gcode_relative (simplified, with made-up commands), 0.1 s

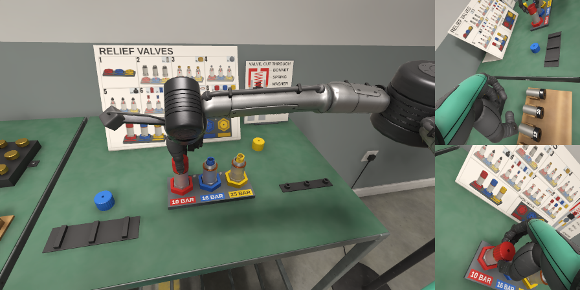R 498 -99 99, -1 1 -100, 97 -25 -1, 30, tips 14 24 124, 24 69 126, 6 70 125, -10 42 56, -22 42 51. L 521 361 152, 0 0 -100, -51 86 0, 13, tips 17 -27 107, 17 -67 108, 6 -43 74, -10 -41 66, -22 -40 59. Base. Head -22 31. Camera 150 -33 433, 71 -32 -63, -37 -93 6

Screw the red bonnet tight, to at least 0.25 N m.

T1 G91 G1 X0.1 Y0.5 Z-0.1 A0.2 B0.0 C-8.4 S15.6
T1 M100 (thumb) 1.5 0.0 0.2
